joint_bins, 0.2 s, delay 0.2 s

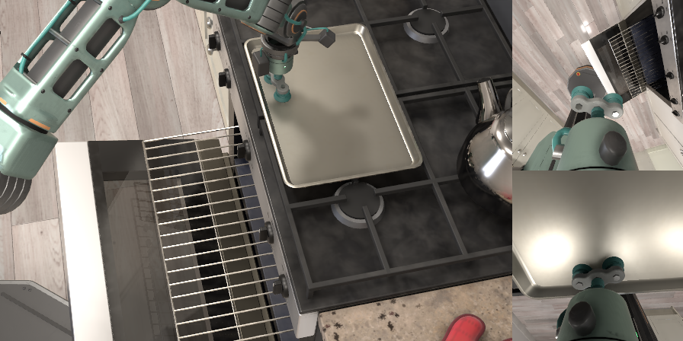R joints 123 9 -22 79 -19 -43 32, 609 -422 953, 0 0 -100, -62 -79 0, 0. L joints 147 -5 52 88 46 -58 6, 486 -16 1181, 0 0 -100, 0 -100 0, 40. Torso joints 691. Camera -320 -878 2116, 52 27 -81, 50 -87 2

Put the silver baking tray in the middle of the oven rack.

136 124 126 135 129 126 127 0 129 130 129 131 128 129 129 255 128
